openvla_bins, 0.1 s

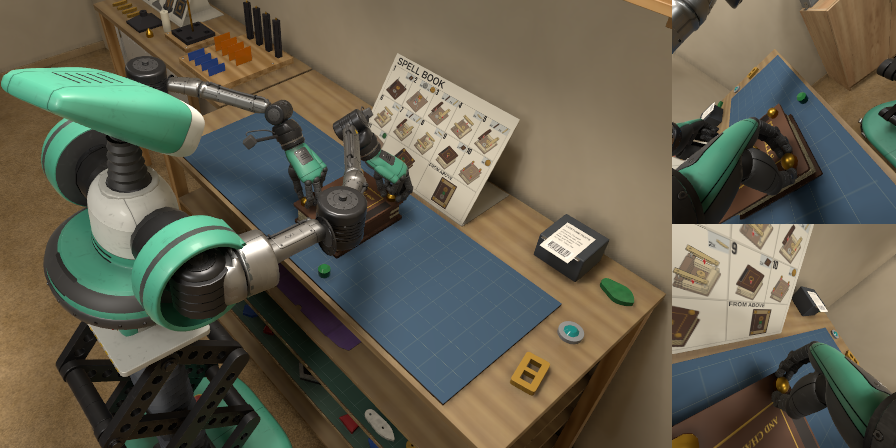R 138 -76 1504, 0 73 68, 97 17 -19, 21, tips 15 30 124, 24 64 125, 7 68 126, -10 42 56, -22 41 51. L -75 -63 1489, 2 71 71, -65 -53 54, 22, tips 15 -28 125, 24 -65 125, 6 -65 125, -10 -42 57, -22 -42 52. Base. Camera 1081, 0 -72 -70

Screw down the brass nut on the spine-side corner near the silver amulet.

128 128 128 128 112 113 62 128 127 128 128 128 128 128 129 128 128 128 128 128 128 128 128 128 128 128 112 113 65 128 129 128 128 128 128 128 128 128 128 128 128 128 128 128 128 128 128
